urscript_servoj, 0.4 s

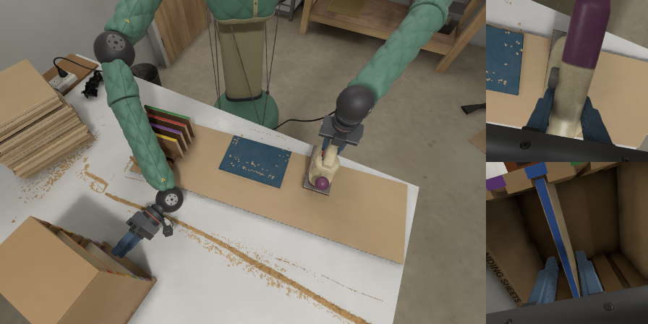R joints 82 25 -123 50 5 -68 -143, 1145 -455 907, 74 -67 -1, -1 -2 100, 26. L joints 93 39 -101 86 -87 81 -158, 897 222 990, 0 0 -100, 42 91 0, 34. Torso joints 717. Base. Camera 1306 -75 1669, -49 1 -87, 8 100 -3
servoj([1.4327, 0.4357, -2.1457, 0.8763, 0.0800, -1.1913, -2.5001]) # right
rq_move(194) # right
servoj([1.6282, 0.6772, -1.7635, 1.4972, -1.5229, 1.4123, -2.7662]) # left
rq_move(175) # left
set_torso([0.717])
set_base([0.000, 0.000, 0.0000])

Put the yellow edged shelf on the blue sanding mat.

servoj([1.5182, 0.6452, -1.9963, 1.3108, 0.2378, -1.2740, -2.2861]) # right
rq_move(157) # right
servoj([1.6330, 0.6775, -1.7618, 1.4982, -1.5201, 1.4190, -2.7682]) # left
rq_move(198) # left
set_base([0.000, 0.000, 0.0004])
